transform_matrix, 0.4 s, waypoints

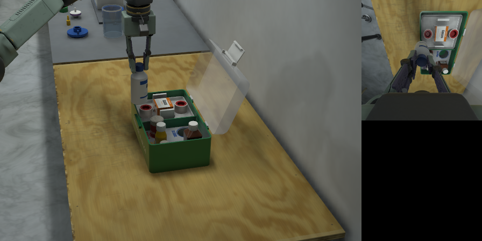R 609 -262 253, -1 0 -100, 96 -27 -1, 24. Base. Camera 15 -1486 883, 44 74 -51, 86 -50 2
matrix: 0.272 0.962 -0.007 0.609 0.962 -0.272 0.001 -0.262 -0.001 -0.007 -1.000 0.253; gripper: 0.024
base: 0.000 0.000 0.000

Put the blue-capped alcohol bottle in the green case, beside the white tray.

matrix: 0.272 0.962 0.002 0.680 0.962 -0.272 -0.004 -0.329 -0.003 0.003 -1.000 0.248; gripper: 0.022
